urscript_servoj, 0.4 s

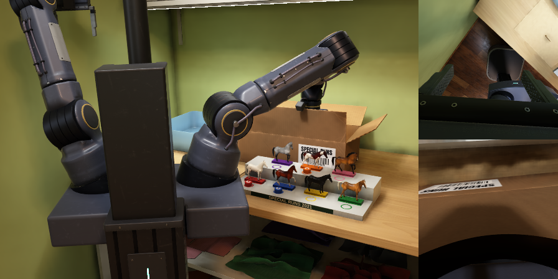R joints 76 45 58 87 -60 70 -150, 401 -514 97, -4 3 -100, 56 83 0, 24. L joints -12 19 1 50 -22 113 5, 457 264 504, 0 0 -100, 0 -100 0, 110. Torso joints 565. Base. Camera -997 -123 565, 95 -3 -30, -4 -100 -4
servoj([1.3198, 0.7941, 1.0171, 1.5138, -1.0412, 1.2249, -2.6241]) # right
rq_move(200) # right
servoj([-0.2155, 0.3383, 0.0091, 0.8768, -0.3762, 1.9803, 0.0824]) # left
rq_move(0) # left
set_torso([0.565])
set_base([0.000, 0.000, 0.0000])

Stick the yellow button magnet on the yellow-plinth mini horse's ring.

servoj([1.3226, 0.7651, 1.0332, 1.5071, -1.0136, 1.2512, -2.6368]) # right
rq_move(209) # right
servoj([-0.2150, 0.3377, 0.0090, 0.8779, -0.3760, 1.9797, 0.0821]) # left
set_base([0.000, 0.000, 0.0002])
